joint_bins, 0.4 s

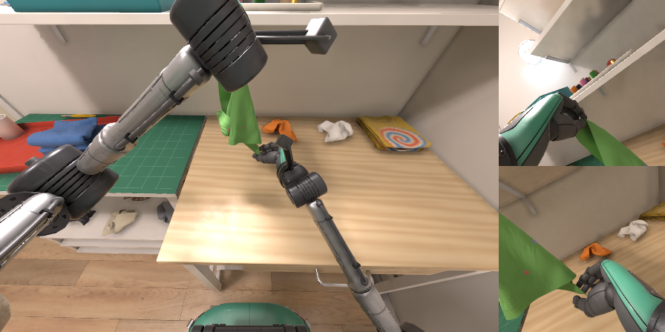R joints 15 12 -26 123 -8 -56 93, 553 -29 104, 53 71 -47, 81 -59 1, 13, tips 15 33 124, 21 62 125, 4 59 125, -12 58 122, -28 62 110. L joints 80 19 -53 122 -4 -105 55, 553 36 363, 70 10 -71, -70 -9 -71, 0, tips 15 -55 122, 21 -65 125, 4 -59 124, -13 -58 122, -27 -60 110. Torso joints 191. Base. Head 0 36. Camera 169 0 457, 68 0 -73, 0 -100 0

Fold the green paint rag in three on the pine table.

128 128 128 128 128 128 128 0 128 133 128 128 124 128 128 123 128 128 125 128 129 122 128 128 128 128 128 128 128 128 0 128 128 128 128 128 128 128 128 128 128 128 128 128 128 128 128 128 128 128 128 128
